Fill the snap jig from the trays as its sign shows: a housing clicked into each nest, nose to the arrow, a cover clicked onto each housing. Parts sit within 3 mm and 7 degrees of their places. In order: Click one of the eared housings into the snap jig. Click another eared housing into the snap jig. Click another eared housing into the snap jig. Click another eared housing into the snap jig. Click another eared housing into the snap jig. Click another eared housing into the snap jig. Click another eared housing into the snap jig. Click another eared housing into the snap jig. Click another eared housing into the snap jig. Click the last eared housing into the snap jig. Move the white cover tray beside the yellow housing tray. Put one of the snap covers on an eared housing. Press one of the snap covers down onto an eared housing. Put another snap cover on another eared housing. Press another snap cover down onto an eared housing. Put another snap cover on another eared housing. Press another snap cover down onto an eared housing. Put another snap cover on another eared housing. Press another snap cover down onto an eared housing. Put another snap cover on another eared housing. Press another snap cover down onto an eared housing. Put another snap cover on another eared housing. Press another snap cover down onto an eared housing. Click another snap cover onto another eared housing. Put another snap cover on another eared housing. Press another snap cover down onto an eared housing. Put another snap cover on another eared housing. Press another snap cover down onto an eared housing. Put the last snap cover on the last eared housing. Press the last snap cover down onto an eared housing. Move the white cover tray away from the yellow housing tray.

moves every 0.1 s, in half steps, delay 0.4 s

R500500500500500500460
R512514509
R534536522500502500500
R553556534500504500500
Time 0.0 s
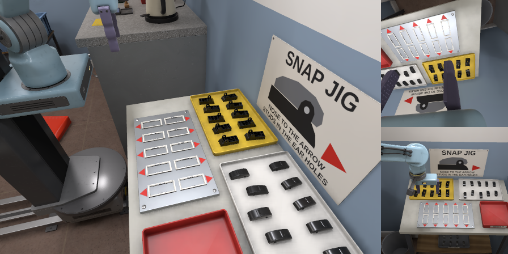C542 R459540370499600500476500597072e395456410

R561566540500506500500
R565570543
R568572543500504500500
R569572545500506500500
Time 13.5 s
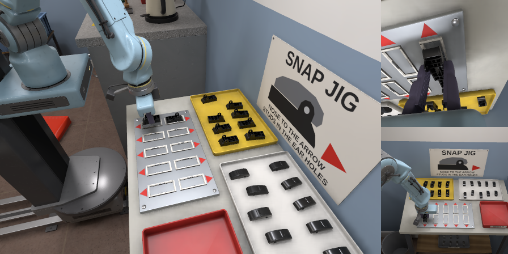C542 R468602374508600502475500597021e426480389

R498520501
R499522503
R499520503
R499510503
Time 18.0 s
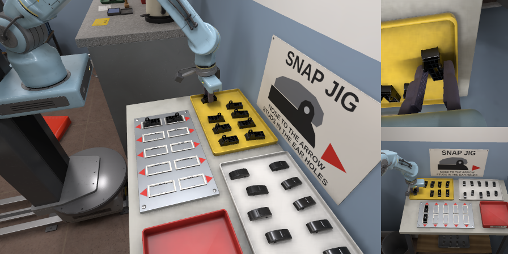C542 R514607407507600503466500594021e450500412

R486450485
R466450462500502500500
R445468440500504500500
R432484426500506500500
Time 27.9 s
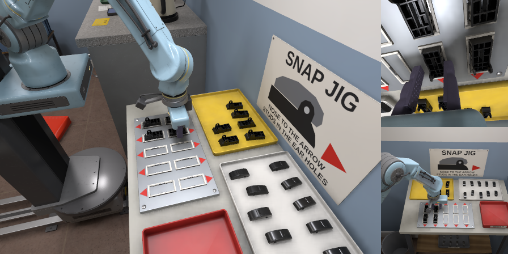C542 R489605365500600499476501597031e439493389

R557482510501502495500
R585490514503504493500
R604494517504504491500
R610498520503504489500
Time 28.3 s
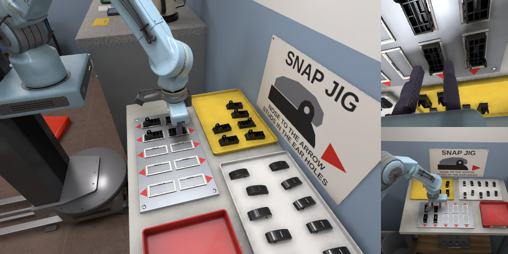C542 R489601365500600499475501597031e438491390

R611498518502504487500
R611498518501504490500
R608498517501504490500
R595500518503504489500
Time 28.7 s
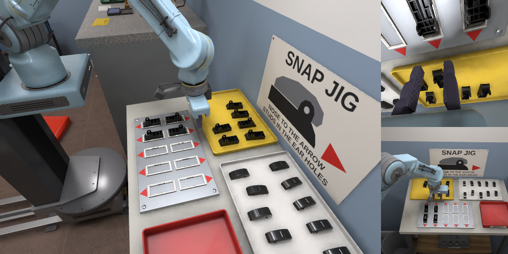C542 R506598368505600501478500597031e443497392

R577498512502504492500
R543498505501502495500
R514500501
hold
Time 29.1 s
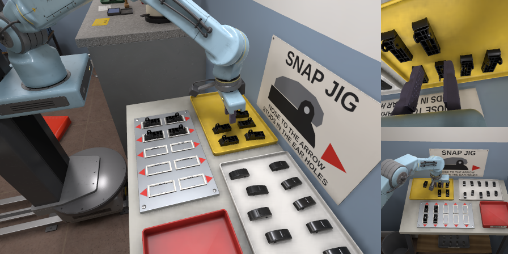C542 R530598372512599502480501598031e453513395

hold
R503514501
R505526501
R505536501
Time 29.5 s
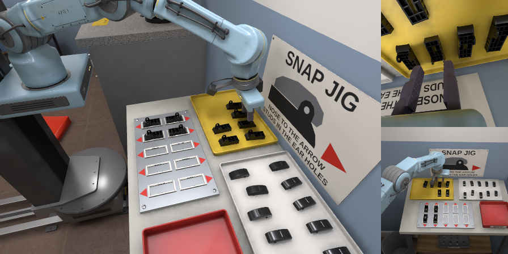C542 R540598374516599503482500598031e457523396

R505534501
R504526500
R504518500500500500469
R503508498
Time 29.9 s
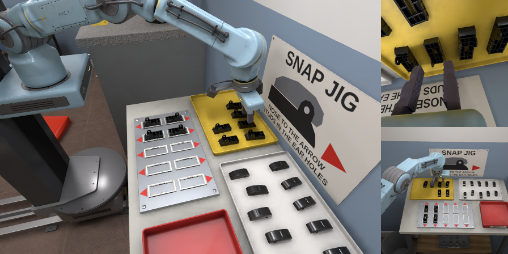C542 R541601374516599503482500598031e458526395

R501504497
R501500497
hold
hold
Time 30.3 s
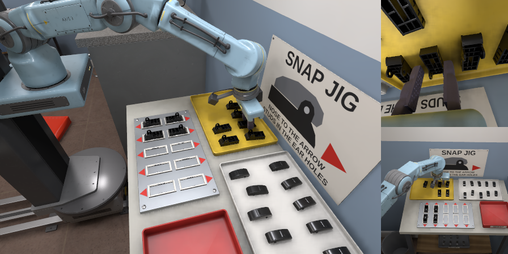C542 R542606374516599503482500598030e459531395

hold
hold
hold
R491474496
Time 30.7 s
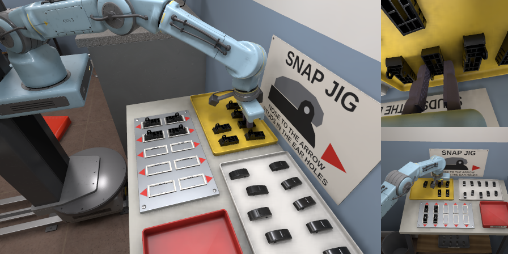C542 R542607374516599503482500598021e459532395

R479450489500498500500
R454448478
R432470468500498500500
R414484461500496500500
R404494457
R401500455501496502500
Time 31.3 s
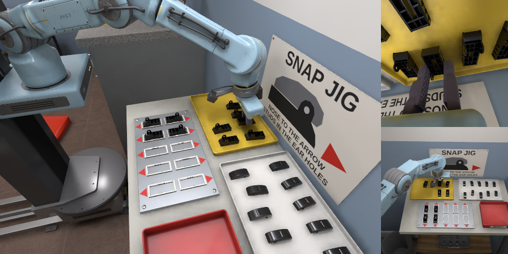C542 R540601373517599503481500598021e457525395

R399500451
R401502452500496500500
R401504455498496501500
R416516462
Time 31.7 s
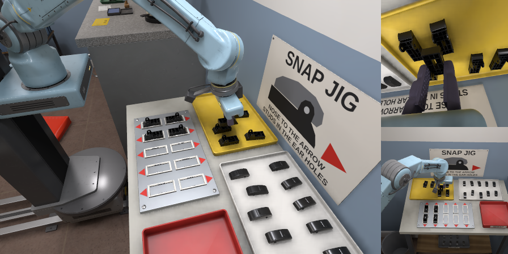C542 R523597365517599503479500598021e447506388

R442528474501498502500
R469526484
R489512493
hold
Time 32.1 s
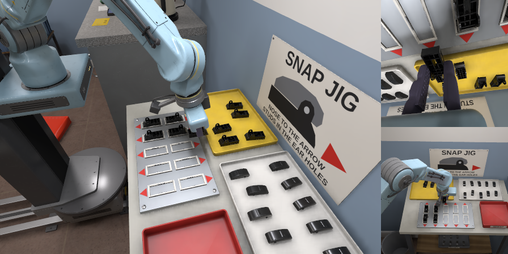C542 R501597354516599504477500597021e435495380

hold
R500510500
R498518501499498498500
R498522501
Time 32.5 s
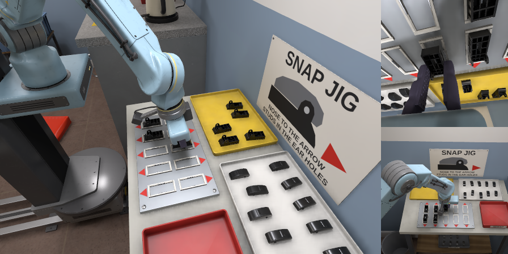C542 R493602350516599504476500597021e432494375

R498522501500500500500
R500522500
R500526500
R501526502
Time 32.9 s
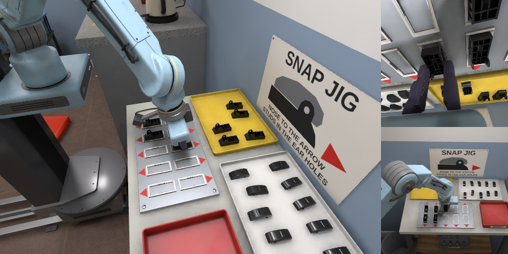C542 R493604351516599504475500597021e432495375

hold
R500512500
R500498500
R500496500
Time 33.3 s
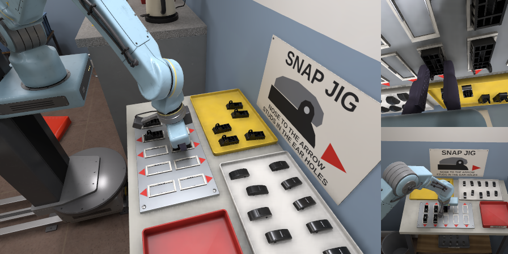C542 R493605351517599504475501597021e433496374

hold
hold
R500496500501500502510
R500498500
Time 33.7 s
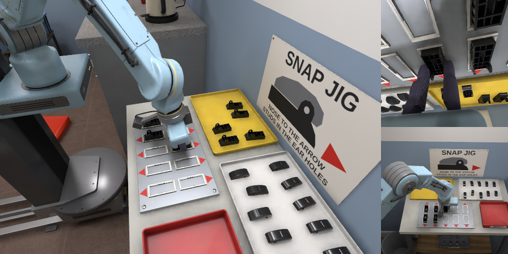C542 R493605351517599504475501597021e432496375

R500500500
hold
R501498502
R499492503
R498482504
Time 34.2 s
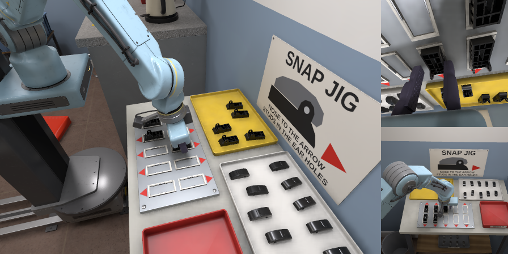C542 R493605351516599504475500597031e433496375

R501474506
R517476518
R539482530501504502500e524500537
R560490546499506503500e541512550
R574494558499506505500
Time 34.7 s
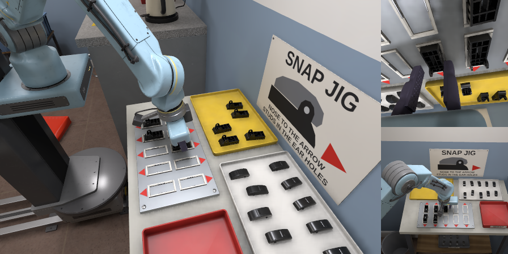C542 R492603351516599504475500597031e432495375

R579498562499508505500
R581500561500508504500
R581498561499508503500
R579498562499508503500
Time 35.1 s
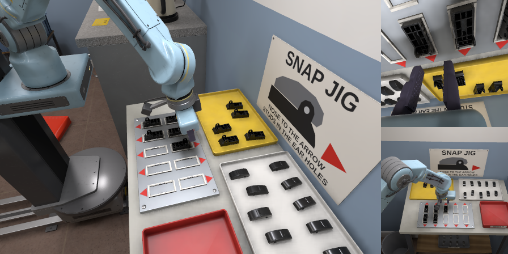C542 R500599357515599504478500597031e436494382

R579500562499508505500
R577500559499508505500
R568500550499506503500
R551500539
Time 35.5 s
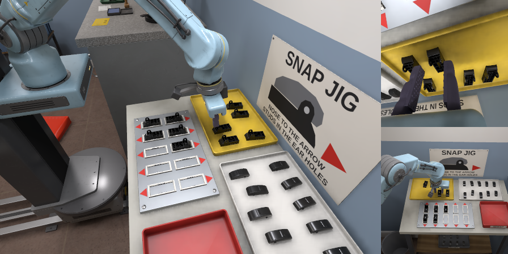C542 R517598370512599502483500599031e447502394

R528500520500502500500
hold
hold
R500500500500500500500
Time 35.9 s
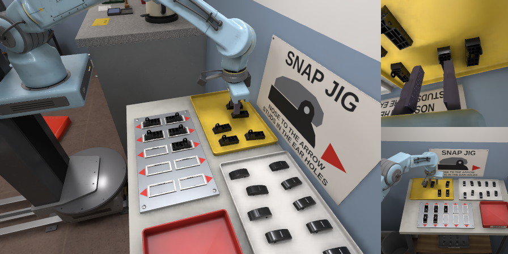C542 R534598383508600501489500599031e456516403

hold
hold
R502514499
R502526499
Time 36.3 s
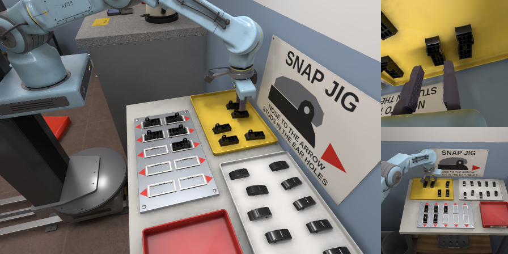C542 R537598386508600501490500599031e458520405

R502534499
R503534501
R503528501
R502516499500500500469
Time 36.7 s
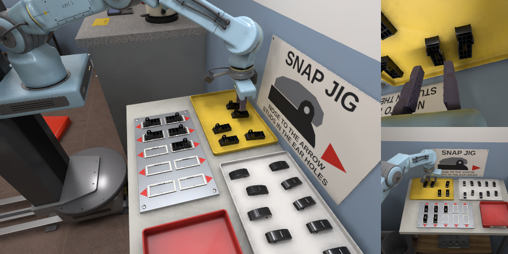C542 R537599386508600500490500599031e459521405

R501506497
R501502495
hold
hold
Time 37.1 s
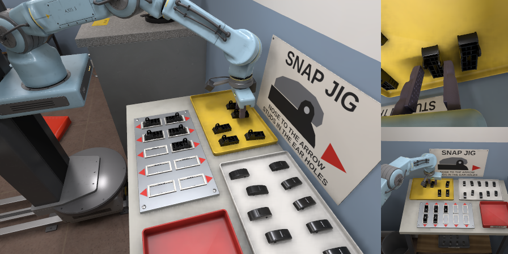C542 R538606386508600501490500599031e460525405

hold
hold
hold
R495474496501508502500
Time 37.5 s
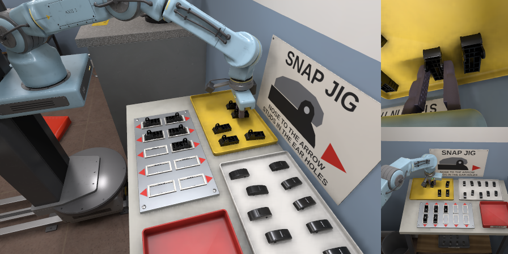C542 R538607385508600501490500599021e460526404

R490450487501522502500
R482450474504546502500
R473470463505566504500
R468486451504578507500
R467492450503582505500
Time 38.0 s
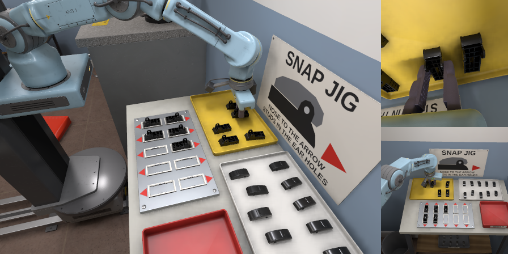C542 R538605385507600501492500600021e460525404

R466500451503582505500
R465500449503582505500
R464500447503580505500
R464500444500582504500
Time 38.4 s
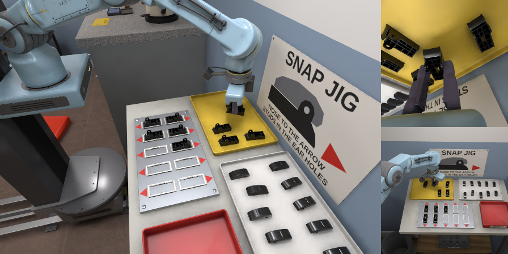C542 R533597377505600500536498593021e457518403

R463500445500584504500
R462500448500582504500
R461502446499582505500
R461500446498582504500
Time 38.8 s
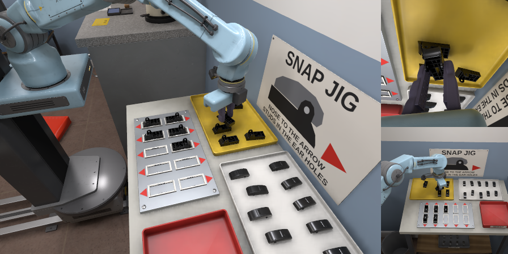C542 R525597366502600500583499555021e456516401

R458500446498582504500
R455500445498582504500
R456502447496582505500
R456502450495582503500
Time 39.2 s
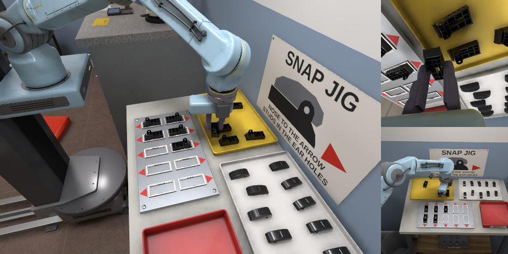C542 R517597354498600499600502496021e455516399

R455504448495582503500
R457508451495578503500
R466520462495562503500
R476528475494542501500
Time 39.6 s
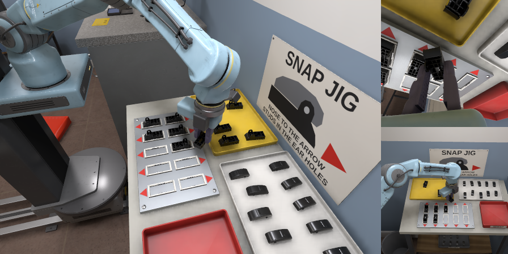C542 R508597343494600498579504438021e455517396

R487522487496522500500
hold
hold
R500500500
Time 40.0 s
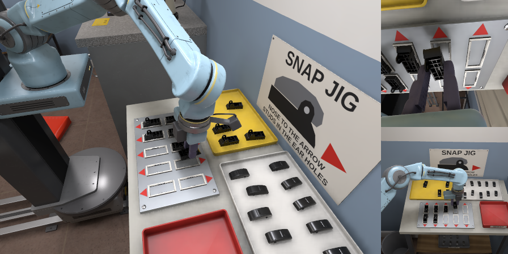C542 R499599333491600498534501406021e455520394

R500502500
R498508501501500502500
R498516501
R498522501
R498524501
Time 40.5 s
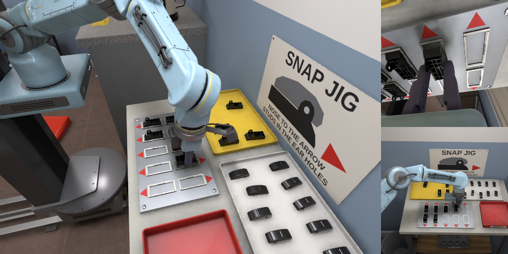C542 R497602331491600497524499403021e456522394

R498522501
R498528501
R497530502
R496526500
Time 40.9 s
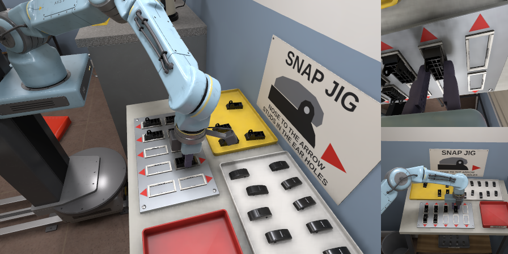C542 R497605331490599498524500403021e456523393

R497512499
R500498500
R500494500
hold
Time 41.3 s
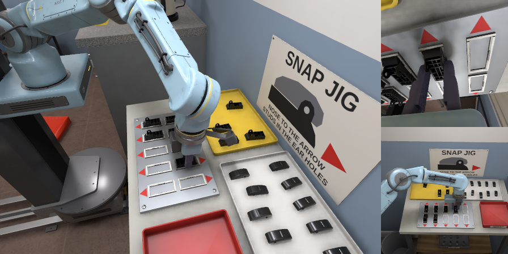C542 R497605331491600498525500403021e456524393

hold
R499496498500500500510
R499498498
hold
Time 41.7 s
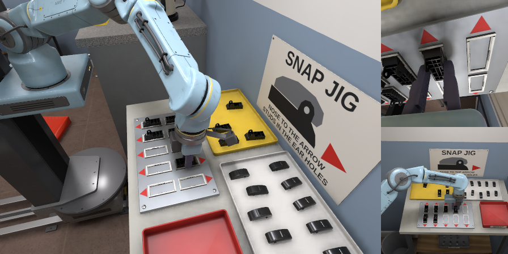C542 R497605331490600498524500403021e456523393

hold
R502498499
R501492497
R500482496
R502474499
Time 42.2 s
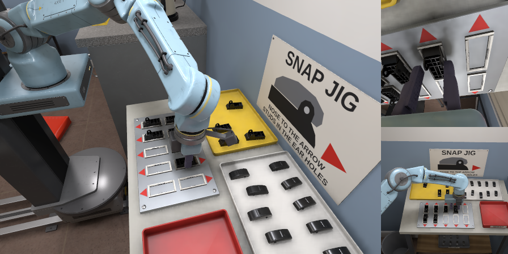C542 R497604331491600498524500403031e456523393

R513478513502498499500
R527484533501498497500
R542490551501498497500
R553494566501498495500
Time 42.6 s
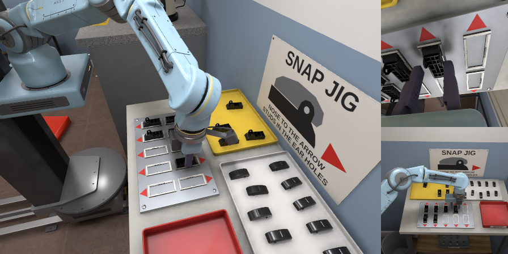C542 R497602331490600498525500403031e456522393

R558498573501498495500
R559498574501498495500
R558498573501498495500
R555500569501498495500
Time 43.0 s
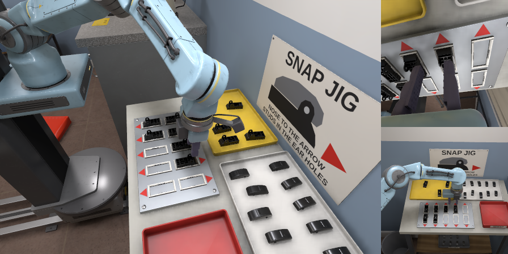C542 R502598337492600498526500403031e456521397

R545500559501498495500
R537500546501498495500
R520498525501498497500
hold
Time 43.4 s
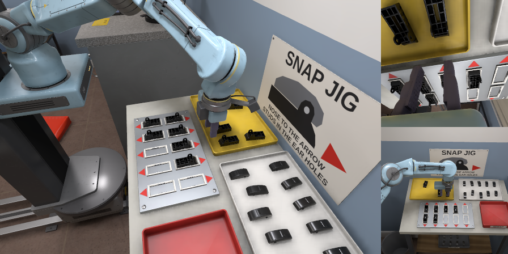C542 R515598353496600499527500404031e459522405

hold
hold
hold
hold
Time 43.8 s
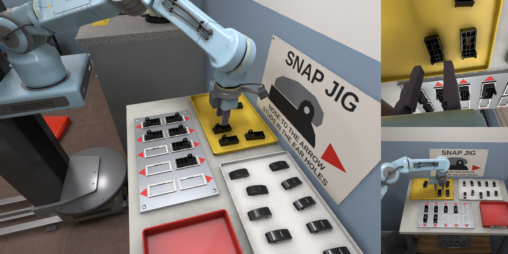C542 R523598363499600500529500404031e460523410

R502514499
R502528499
R502536499
R500534500
R500526500
R500516500500500500469
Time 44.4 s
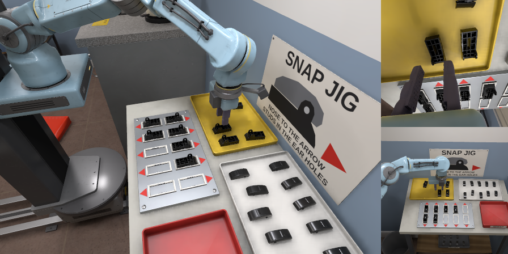C542 R523599363499600500529500404031e461524410

R499508503
hold
R499500503
hold
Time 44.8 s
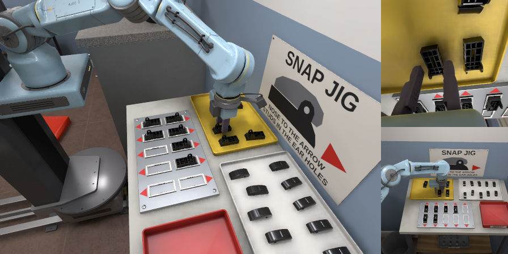C542 R523606363499600500529500404031e462528409

hold
hold
hold
hold
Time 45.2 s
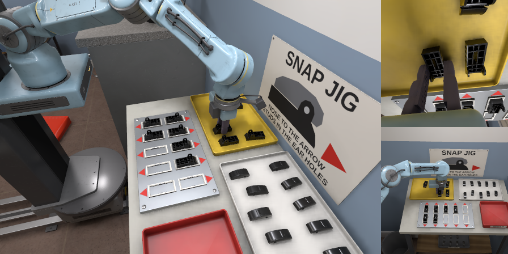C542 R523607363499600500529500404021e462528409

R493474497
R480450491
R453450479
R427470467500502500500e482438509
R410484458e480442505
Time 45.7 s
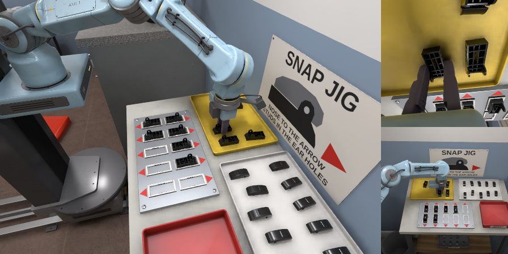C542 R523606363499600500529500404021e462528410

R406494456500504500500
R403500455
R403500455501502502500
R402502454501502502500
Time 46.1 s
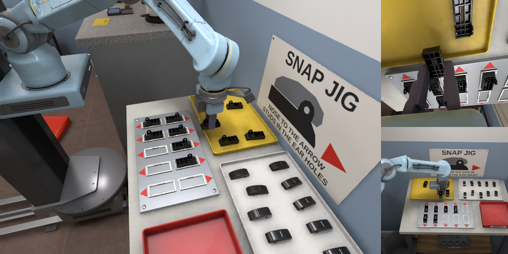C542 R511597357500600500528500404021e458517411

R409508457500504500500
R428520466
R452528478
R477522488
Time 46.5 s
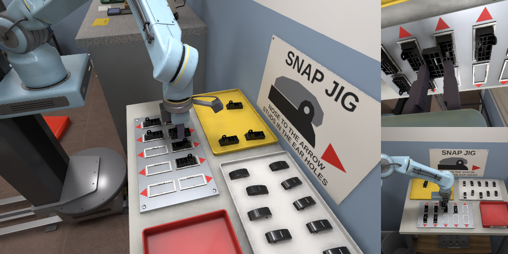C542 R490597348500600500526500404021e453506408

R493508497
hold
hold
R500508500501502502500
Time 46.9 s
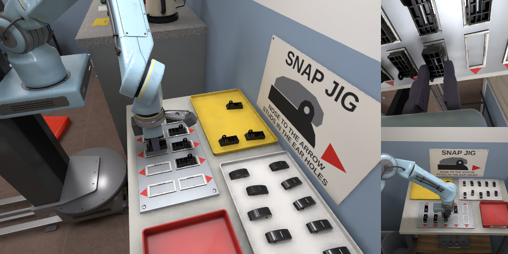C542 R476602341500600500525500403021e450502402

R500516500
R499522498
R497522499498500501500
R498520501
R498524501
